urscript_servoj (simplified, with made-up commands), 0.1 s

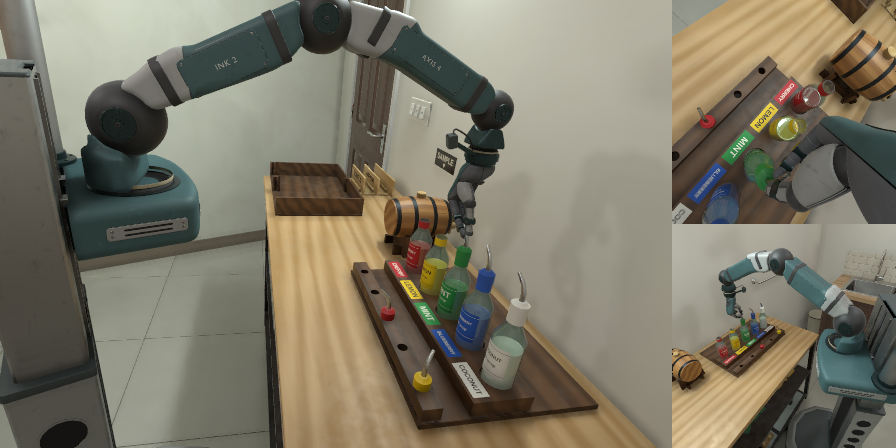R joints 21 54 61 64 -87, 622 -256 238, -25 -55 -80, 34 72 -60, 0, tips 15 37 124, 16 57 125, 6 45 63. Torso joints 781. Base. Camera -22 -701 540, 53 75 -39, 83 -55 8
servoj([0.3750, 0.9486, 1.0682, 1.1242, -1.5118])
rq_move(255)
set_thumb([0.015, 0.037, 0.124])
set_index([0.016, 0.057, 0.125])
set_middle([0.006, 0.045, 0.063])
set_torso([0.781])
set_base([0.000, 0.000, 0.0000])

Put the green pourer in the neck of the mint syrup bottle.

rq_move(247)
set_thumb([0.015, 0.033, 0.124])
set_index([0.015, 0.060, 0.125])
set_middle([0.006, 0.045, 0.062])
set_base([0.000, 0.000, 0.0003])
